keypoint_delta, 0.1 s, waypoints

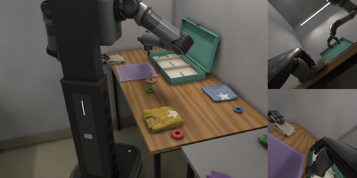R 63 599 1605, -1 98 18, -11 -18 98, 51, tips 17 13 123, 27 80 125, 6 81 124, -16 81 121. L -237 712 1746, 92 34 19, -33 94 -7, 10, tips 15 -34 123, 25 -59 126, 6 -62 127, -14 -62 122. Base. Camera 725, -3 48 88, 100 5 0

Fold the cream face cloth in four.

R501500500500500496499498505t500500500i500500500m500500500r500500500 L501500500486535497511467503t501523501i502481499m500482498r498482499 B500500500
